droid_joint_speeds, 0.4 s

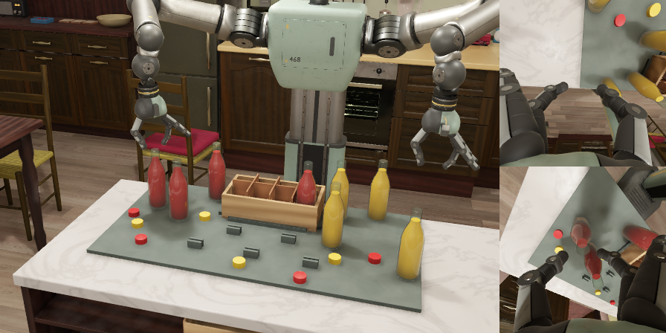R joints 130 64 -137 107 -76 15 -6, 465 -417 226, -3 3 -100, -69 73 5, 45, tips 0 -32 145, 23 101 131, 0 30 147, -23 103 129. L joints 134 58 -136 109 -76 18 -138, 481 381 266, 0 -1 -100, -3 -100 1, 45, tips 0 32 145, 23 -100 131, 0 -31 147, -23 -100 131. Torso joints 853. Base. Camera 1870 228 824, -89 -22 -41, -25 97 1

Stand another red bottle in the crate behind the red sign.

[-0.08, 0.00, 0.00, 0.03, 0.07, -0.10, 0.05, 0.72, 0.000, 0.011, 0.000, 0.000, 0.000, 0.000, 0.000, -0.013, 0.000, 0.000, 0.000, 0.000, 0.00, 0.00, 0.00, 0.00, 0.00, 0.00, 0.00, 0.65, 0.000, 0.000, 0.000, 0.000, 0.000, 0.000, 0.000, 0.000, 0.000, 0.000, 0.000, 0.000, 0.000, 0.000, 0.000, 0.000]
